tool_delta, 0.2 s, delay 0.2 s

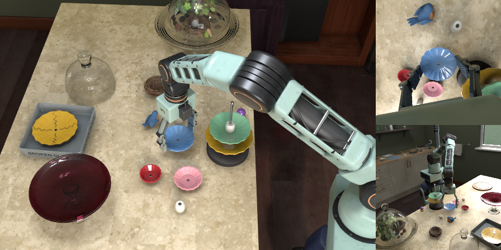R -36 1084 866, 0 100 1, 77 0 64, 96. Base. Camera 1143, 0 77 64, 100 0 0

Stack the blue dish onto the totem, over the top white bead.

R496504409500500500495
